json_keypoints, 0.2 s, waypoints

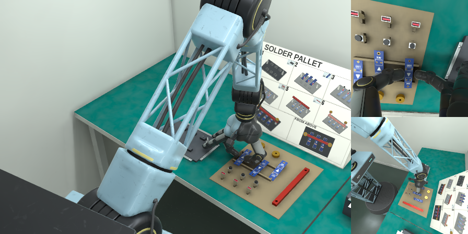R 694 8 12, 0 4 -100, 13 99 4, 21, tips 0 -23 157, 30 124 158, 0 21 160, -30 125 157. Camera -319 -404 1022, 67 43 -61, 50 -86 -6
{"arm": {"points": [694.2, 3.1, 131.5, 691.8, -12.1, 10.7, 697.1, 28.1, 12.4], "thumb": [0.0, -23.1, 157.5], "index": [30.3, 124.2, 157.5], "middle": [0.0, 20.8, 159.8], "ring": [-30.3, 124.5, 157.1]}}

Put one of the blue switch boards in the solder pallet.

{"arm": {"points": [694.2, 3.8, 131.8, 692.2, -8.9, 11.2, 696.5, 26.2, 12.6], "thumb": [0.0, -18.1, 157.5], "index": [30.3, 124.9, 157.1], "middle": [0.0, 17.8, 159.8], "ring": [-30.3, 124.9, 156.8]}}
